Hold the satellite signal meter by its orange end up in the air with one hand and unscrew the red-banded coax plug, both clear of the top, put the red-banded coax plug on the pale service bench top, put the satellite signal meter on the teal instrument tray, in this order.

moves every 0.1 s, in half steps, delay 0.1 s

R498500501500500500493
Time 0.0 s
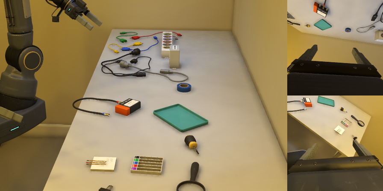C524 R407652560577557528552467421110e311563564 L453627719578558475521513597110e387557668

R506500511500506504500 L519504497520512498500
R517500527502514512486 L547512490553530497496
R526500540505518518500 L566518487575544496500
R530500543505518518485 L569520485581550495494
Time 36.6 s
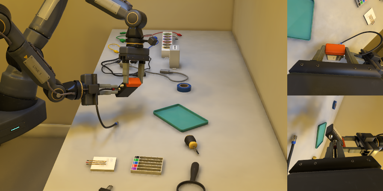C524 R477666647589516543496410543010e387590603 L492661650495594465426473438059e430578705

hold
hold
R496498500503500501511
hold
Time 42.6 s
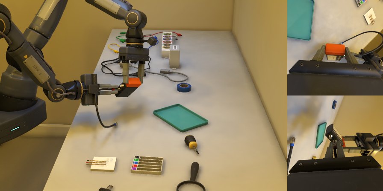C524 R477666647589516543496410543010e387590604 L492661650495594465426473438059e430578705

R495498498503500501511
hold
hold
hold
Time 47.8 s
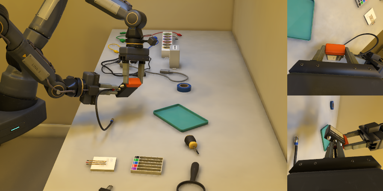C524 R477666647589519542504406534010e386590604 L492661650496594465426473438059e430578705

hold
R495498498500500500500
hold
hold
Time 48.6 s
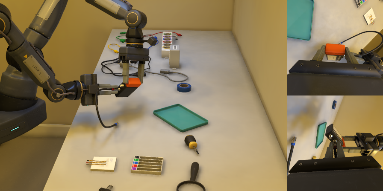C524 R477666647589516543496410543010e386590605 L492661650495593465426473438059e430578705

R496498500503500501511
hold
hold
hold
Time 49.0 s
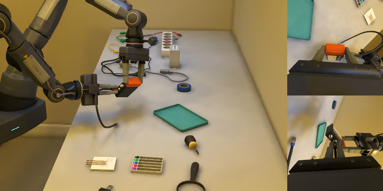C524 R477666647589516543495410543010e386590605 L492661650495593465426473438059e430578705

hold
hold
R499500498517506516500
R499502498550518541500
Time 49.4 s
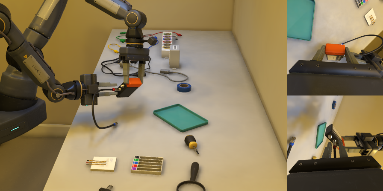C524 R477666647589516543497409541021e386590603 L492661650497594465426474438059e430578705

R499500498574526562500e495488441
R497500499585528572500
R496500502587530573500
R496500500586530572500
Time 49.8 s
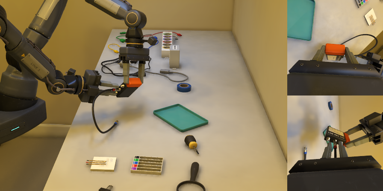C524 R477666647585534540543411486021e386588589 L492661650497594465426474438059e430578705

R496498502584528571500
R496498500584528571500
R496500502586528572500
R496500502586528572500
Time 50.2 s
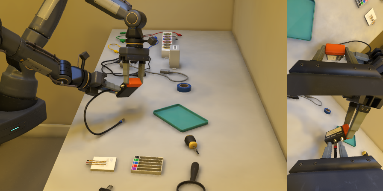C524 R477667647572549549567470432021e387595573 L492661650497594465426474438059e430578705

R496500502585528570500
R495498503584530568500
R496498500586530572500
R496496502586528572500e511564453
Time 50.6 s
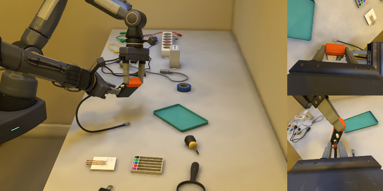C524 R476667648559546566545549425021e389605562 L492661650497594465426474438059e430578705

R496496502585528570500
R496498502584530571500
R499498503583530569500
R499496503584530568500
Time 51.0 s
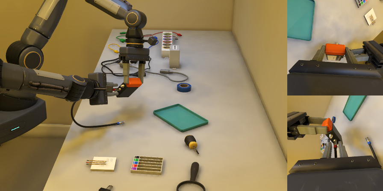C524 R476666648554530579492595469021e391620552 L492661650497594465426474438059e430578705

R498498501570524558479
R497498499537512530500
hold
hold
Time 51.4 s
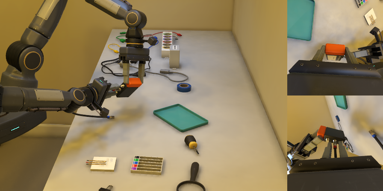C524 R477666648558516580459590512021e391632548 L492661650497594465426474438059e430578705

hold
hold
R498498501483494486500
R498500501450482459500
